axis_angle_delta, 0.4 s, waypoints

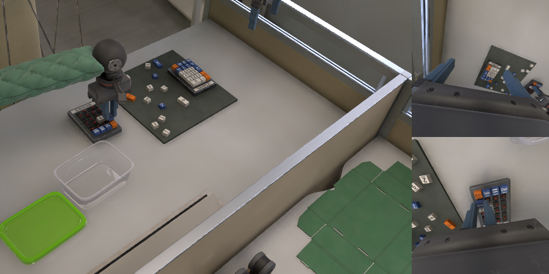R 633 -182 58, 0 0 -100, -19 -98 0, 16. L 820 258 286, 0 0 -100, 0 -100 0, 110. Camera 1389 -927 1088, -35 60 -72, 78 61 13

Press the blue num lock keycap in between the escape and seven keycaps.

right position: 0.0 0.0 -1.6; rotation: 0.38 -0.06 0.93 0.1; gripper: 1.1
left rotation: 0.70 -0.21 0.68 0.1
